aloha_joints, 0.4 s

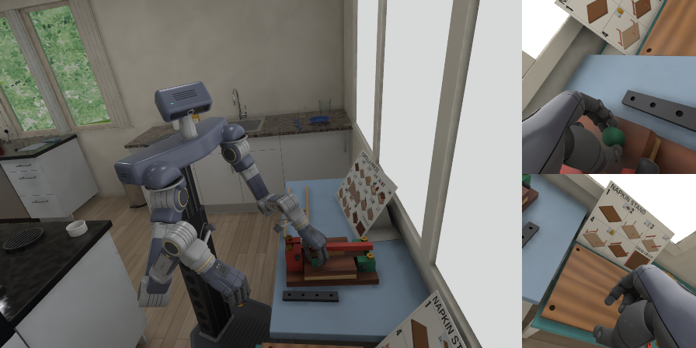R joints 73 45 -41 115 55 -105 -6, 414 -360 242, 0 0 -100, 99 17 0, 18, tips 15 24 125, 16 69 125, 7 44 74, -10 40 66, -22 39 59. L joints 1 27 -37 95 1 -82 25, 504 3 95, 0 -1 -100, -97 23 -1, 24, tips 15 -32 125, 24 -70 125, 7 -71 126, -10 -40 66, -22 -39 60. Torso joints 658. Base. Camera 820 -789 887, -48 76 -43, 87 47 -13
[0.011, 0.467, -0.645, 1.657, 0.022, -1.429, 0.436, 0.25, 0.015, -0.032, 0.125, 0.024, -0.070, 0.125, 0.007, -0.071, 0.126, -0.010, -0.040, 0.066, -0.022, -0.039, 0.060, 1.274, 0.790, -0.716, 2.010, 0.952, -1.831, -0.111, 0.19, 0.015, 0.024, 0.125, 0.016, 0.069, 0.125, 0.007, 0.044, 0.074, -0.010, 0.040, 0.066, -0.022, 0.039, 0.059, 0.658, 0.000, 0.000, 0.000]

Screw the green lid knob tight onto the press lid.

[0.186, 0.577, -0.640, 1.509, 0.666, -1.393, -0.486, 0.06, 0.015, -0.042, 0.121, 0.023, -0.063, 0.124, 0.006, -0.064, 0.123, -0.010, -0.040, 0.063, -0.021, -0.040, 0.058, 1.276, 0.789, -0.715, 2.009, 0.953, -1.830, -0.114, 0.18, 0.015, 0.023, 0.125, 0.016, 0.069, 0.125, 0.007, 0.044, 0.074, -0.010, 0.040, 0.066, -0.021, 0.039, 0.059, 0.658, 0.000, 0.000, -0.001]
